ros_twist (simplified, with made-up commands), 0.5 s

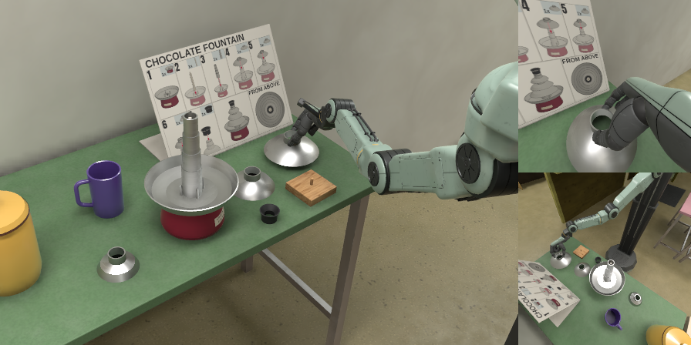R 849 -315 76, 42 31 -85, 60 -80 0, 29, tips 19 23 149, 23 89 150, 8 52 77, -14 50 69. Camera -256 853 1128, 59 -54 -60, -65 -76 5

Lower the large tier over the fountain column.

twist: {linear: {x: -0.026, y: 0.127, z: 0.171}, angular: {x: 0.01, y: 0.01, z: 0.31}}
gripper: {position: 0.015}
thumb: {thumb_x: 0.002, thumb_y: 0.002, thumb_z: 0.000}
index: {index_x: 0.000, index_y: 0.000, index_z: 0.000}
middle: {middle_x: 0.000, middle_y: 0.002, middle_z: 0.000}
ring: {ring_x: 0.000, ring_y: 0.002, ring_z: -0.002}
